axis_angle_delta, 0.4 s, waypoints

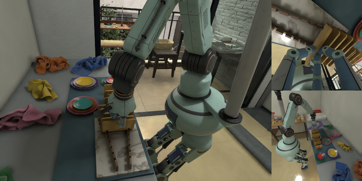R 354 176 128, 0 -28 -96, 1 -96 28, 1, tips 0 -11 147, 6 5 146, -5 5 146. Base. Camera 440 627 548, -24 -81 -53, -97 23 9

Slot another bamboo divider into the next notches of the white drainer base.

position: 0.1 -0.1 -0.5; rotation: -0.10 -0.70 -0.71 0.7; gripper: 0.7; thumb: 0.0 1.7 -1.0; index: -1.8 -1.2 -1.3; middle: 1.8 -1.3 -1.4
base: 0.0 0.0 0.0
